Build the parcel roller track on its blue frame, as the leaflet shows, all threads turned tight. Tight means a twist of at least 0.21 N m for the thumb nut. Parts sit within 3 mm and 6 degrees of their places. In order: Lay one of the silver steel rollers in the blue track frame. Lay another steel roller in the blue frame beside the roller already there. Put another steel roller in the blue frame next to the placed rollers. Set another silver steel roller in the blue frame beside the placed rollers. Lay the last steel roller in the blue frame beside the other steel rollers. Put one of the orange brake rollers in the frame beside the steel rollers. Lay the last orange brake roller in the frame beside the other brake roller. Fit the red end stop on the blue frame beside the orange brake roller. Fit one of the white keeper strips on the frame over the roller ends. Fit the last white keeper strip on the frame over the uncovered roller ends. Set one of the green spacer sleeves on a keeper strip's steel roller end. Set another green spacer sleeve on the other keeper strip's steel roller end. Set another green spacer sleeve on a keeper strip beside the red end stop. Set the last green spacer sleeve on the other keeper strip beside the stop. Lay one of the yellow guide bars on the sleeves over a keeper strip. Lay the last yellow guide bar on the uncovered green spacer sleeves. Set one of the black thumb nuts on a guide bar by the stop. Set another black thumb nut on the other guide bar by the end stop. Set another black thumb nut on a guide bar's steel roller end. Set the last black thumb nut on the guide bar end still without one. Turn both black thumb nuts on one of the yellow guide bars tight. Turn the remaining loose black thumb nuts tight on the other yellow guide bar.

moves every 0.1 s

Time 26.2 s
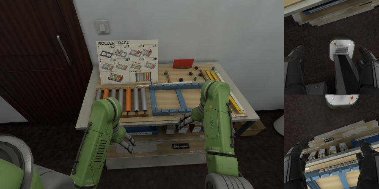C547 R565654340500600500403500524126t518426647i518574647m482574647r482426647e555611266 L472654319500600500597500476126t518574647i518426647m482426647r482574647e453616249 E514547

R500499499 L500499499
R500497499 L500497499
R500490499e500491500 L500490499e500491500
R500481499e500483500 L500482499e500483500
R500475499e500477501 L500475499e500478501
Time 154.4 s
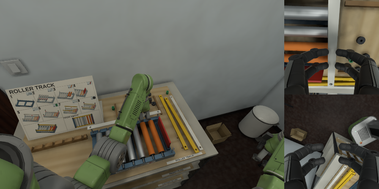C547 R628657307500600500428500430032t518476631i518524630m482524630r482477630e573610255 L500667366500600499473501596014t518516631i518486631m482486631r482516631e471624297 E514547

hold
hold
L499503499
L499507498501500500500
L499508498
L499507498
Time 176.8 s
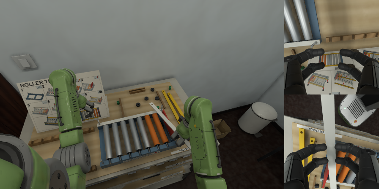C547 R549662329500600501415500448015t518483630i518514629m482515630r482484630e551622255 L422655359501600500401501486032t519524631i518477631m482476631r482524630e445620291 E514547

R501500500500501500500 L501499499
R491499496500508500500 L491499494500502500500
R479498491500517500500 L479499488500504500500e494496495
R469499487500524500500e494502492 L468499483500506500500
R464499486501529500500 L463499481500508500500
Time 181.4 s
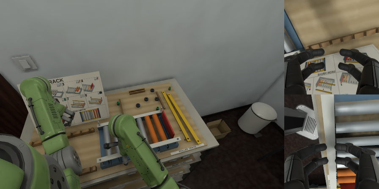C547 R485670315502600501477500597015t518483630i518514630m482515630r482484630e530631258 L399657349500600500400500502032t519524631i518477631m482476631r482524630e437620286 E514547

hold
hold
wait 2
R501502499
hold
R501502499
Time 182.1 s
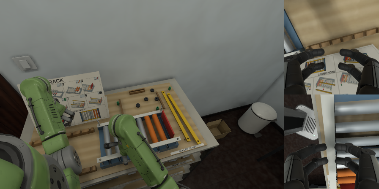C547 R484670315502600501477500597015t518483630i518514629m482515629r482484630e530631258 L399657349500600500400500502032t519524631i518477631m482476631r482524630e437620287 E514547

R501501499
hold
hold
hold
hold
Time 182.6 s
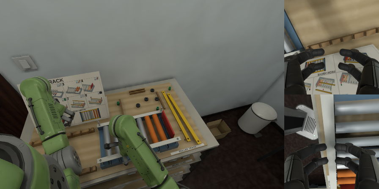C547 R485671315502600501476500597015t518483631i518514629m482515629r482484630e531631258 L399657349500600500400500502032t519524631i518477631m482476631r482524630e438620286 E514547

hold
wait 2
R501503498
R501507498t500505497i500493497r500511494
R501509498500499500500
R500508499
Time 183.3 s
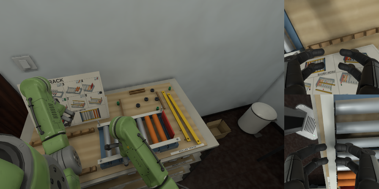C547 R485673315502600500476500597015t518483630i518514630m482515630r482484630e531633258 L399657349500600500400500502032t519524631i518477631m482476631r482524630e438620286 E514547

R500505499
hold
hold
hold
R500507498
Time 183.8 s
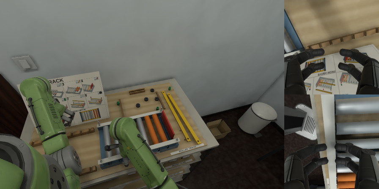C547 R485675315502600500475500597015t518483630i518514630m482515630r482484630e531633258 L399657349500600500400500502032t519524631i518477631m482476631r482524630e437620286 E514547

R500515498500500499500
R500518498
R500515498
R500509498
Rm500491497r500510497
